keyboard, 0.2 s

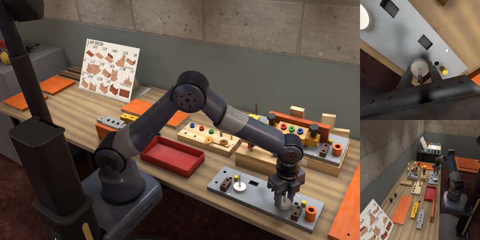R 269 853 768, 0 100 0, 91 0 42, 40. Base. Camera 899, -5 55 84, 100 9 0

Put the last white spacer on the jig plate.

> f7 x4
